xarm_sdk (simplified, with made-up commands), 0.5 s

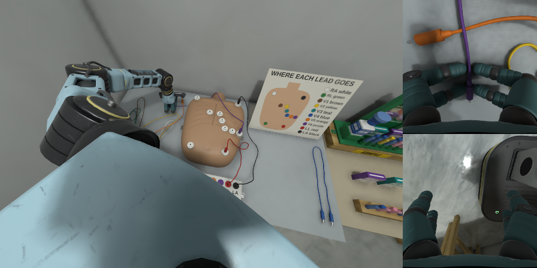R -52 -290 510, -5 0 -100, -5 100 0, 112, tips 19 -66 131, 19 66 131, -19 66 131, -19 -66 131. L 394 515 772, 1 -1 -100, -81 -59 -1, 9, tips 19 13 109, 19 -12 109, -19 -13 108, -19 13 108. Base. Head 40 62. Camera 98 41 1439, 36 30 -88, 64 -77 0
right.set_servo_cartesian([-52.2, -290.5, 509.8, 179.9, -2.7, -176.8])
right.set_gripper_position(850)
right.move_thumb(18.6, -66.0, 131.1)
right.move_index(18.6, 65.9, 131.1)
right.move_middle(-18.6, 65.8, 131.2)
right.move_ring(-18.6, -65.9, 131.1)
left.set_servo_cartesian([394.4, 515.5, 771.9, -179.6, -0.8, -53.8])
left.set_gripper_position(66)
left.move_thumb(18.6, 12.5, 108.7)
left.move_index(18.6, -12.3, 108.8)
left.move_middle(-18.6, -13.0, 108.3)
left.move_ring(-18.6, 12.7, 108.2)
base.move(0.0, 0.0, 0.0)
head.move(40.1, 62.0)

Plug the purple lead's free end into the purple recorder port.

right.set_servo_cartesian([-52.1, -290.2, 510.2, 179.9, -2.7, -176.8])
right.move_thumb(18.6, -65.8, 131.2)
right.move_index(18.6, 65.7, 131.2)
right.move_middle(-18.6, 65.7, 131.2)
right.move_ring(-18.6, -65.7, 131.2)
left.set_servo_cartesian([394.2, 515.9, 768.8, -179.7, -0.9, -53.8])
left.set_gripper_position(0)
left.move_thumb(18.6, 5.6, 109.7)
left.move_index(18.6, -5.5, 109.4)
left.move_middle(-18.6, -13.6, 109.4)
left.move_ring(-18.6, 14.2, 109.3)
base.move(0.1, 0.2, 0.0)
